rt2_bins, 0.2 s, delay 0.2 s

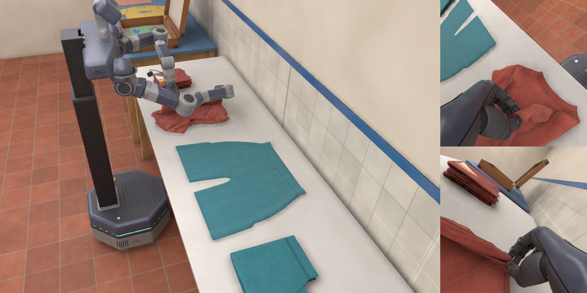R 618 22 44, 4 36 -93, 9 93 36, 0, tips 16 42 122, 21 58 125, 4 57 125, -13 53 122, -28 55 109. L 319 -15 85, 1 32 -95, 3 95 32, 0, tips 16 -41 123, 21 -57 126, 4 -56 125, -13 -51 122, -28 -53 109. Base. Camera -24 -1840 1226, 26 74 -62, 95 -33 1

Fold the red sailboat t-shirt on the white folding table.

0 128 126 125 131 128 129 255 128 128 128 128 128 128 128 128 128 128 128 128 128 128 128 128 123 121 131 126 130 255 128 128 128 128 128 128 128 128 128 128 128 128 128 129 128 128 128 128
